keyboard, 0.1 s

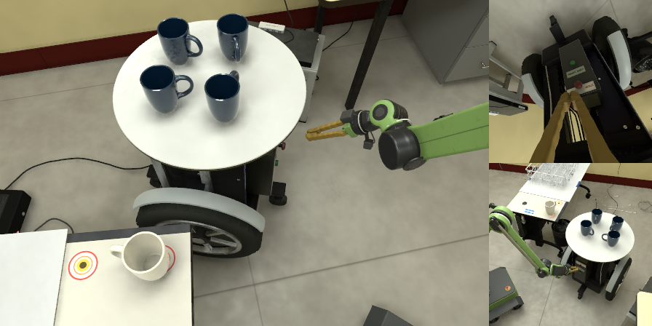R 198 997 680, -67 70 26, -39 -4 -92, 0. Camera 1608, -1 86 50, 100 1 0

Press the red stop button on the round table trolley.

> a1 f1
